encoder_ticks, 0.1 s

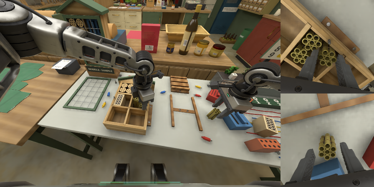R joints 113 81 -127 119 -94 76 -43, 347 -363 63, 0 0 -100, 98 -18 0, 50. L joints 103 11 -111 102 -80 69 17, 374 -11 81, -1 -1 -100, -94 -35 1, 35. Torso joints 393. Base. Head 0 49. Camera 118 0 443, 66 0 -75, 0 -100 0
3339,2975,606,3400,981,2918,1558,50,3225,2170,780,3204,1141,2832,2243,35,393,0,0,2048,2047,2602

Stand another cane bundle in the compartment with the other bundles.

3339,2975,606,3400,981,2918,1558,30,3225,2170,780,3205,1140,2832,2244,45,393,0,0,2048,2047,2600
